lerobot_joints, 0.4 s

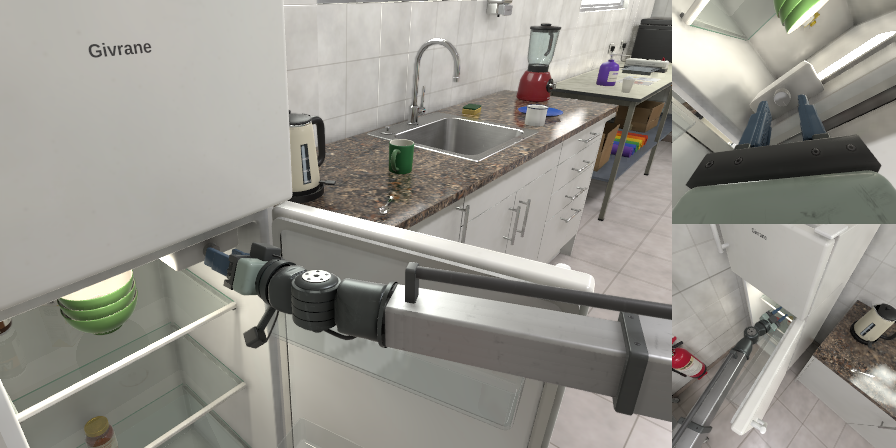R joints -22 86 187 233 97 21 -71, 1118 351 921, 99 3 -10, 2 91 41, 39. Camera 517 695 1316, 63 -64 -45, -71 -70 0
{"j1.pos": -22.1, "j2.pos": 86.5, "j3.pos": 186.6, "j4.pos": 233.5, "j5.pos": 97.4, "j6.pos": 20.5, "j7.pos": -71.2, "grip.pos": 42}

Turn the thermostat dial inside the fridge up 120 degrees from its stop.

{"j1.pos": -21.2, "j2.pos": 86.4, "j3.pos": 200.8, "j4.pos": 247.3, "j5.pos": 97.6, "j6.pos": 19.7, "j7.pos": -71.3, "grip.pos": 42}
